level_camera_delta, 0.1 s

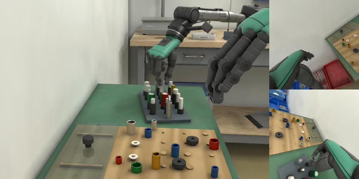R 89 276 931, -1 100 1, -78 0 -62, 2, tips 15 34 124, 16 59 125, 7 44 64, -10 41 57, -21 41 52. L 168 133 405, 0 100 -1, 100 0 -2, 96, tips 15 12 123, 21 -106 124, 4 -106 125, -13 -107 122, -28 -104 102. Base. Camera 1227, 0 31 95, 100 -1 0

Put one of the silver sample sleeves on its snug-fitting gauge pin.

R503499550500500499498t501514495i502486495m500500499r499501500l500500500 L500500500 B500500500
